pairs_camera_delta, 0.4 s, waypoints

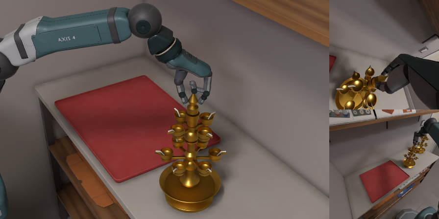R 70 -25 1153, 0 84 55, 100 3 -4, 12, tips 16 27 124, 15 64 125, 7 44 70. Base. Camera 930, 0 -83 -55

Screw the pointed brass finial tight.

position x=+0 y=+0 z=+0 rotation rx=+0.0 ry=+0.0 rz=+0.1 grip=-4 thumb thumb_x=-17 thumb_y=+4 thumb_z=+0 index index_x=+14 index_y=-3 index_z=+0 middle middle_x=+0 middle_y=+0 middle_z=+0 | base forward=+0 left=+0 turn_left=+0.0
